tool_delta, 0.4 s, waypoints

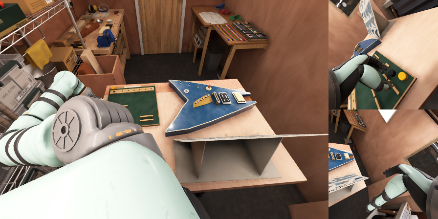R 284 30 125, 0 100 0, 87 0 50, 81, tips 13 -10 103, 18 89 104, 3 90 105. L -288 526 428, 0 100 0, -100 0 8, 32, tips 13 -17 104, 20 -61 105, 5 -62 105. Base. Head 60 49. Camera 604, 0 75 66, 100 0 0

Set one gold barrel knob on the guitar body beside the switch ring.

R500501500500500500500t500500500 L523502550500500501501t499500500i500500500m500499500 E499499
